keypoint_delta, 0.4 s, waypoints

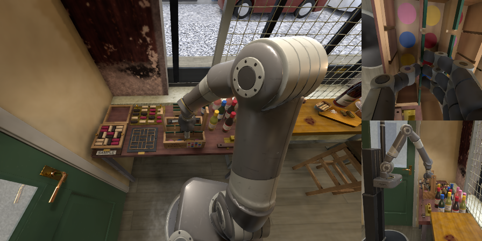R 36 709 444, 0 99 12, -3 -12 99, 0, tips 0 -12 175, 30 9 177, 0 9 177, -30 8 177. Base. Camera 1664, 0 80 60, 100 0 0

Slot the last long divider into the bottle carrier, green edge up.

R500512500500501500500500500t500508496i500495498m500495498r500495498 B500500501
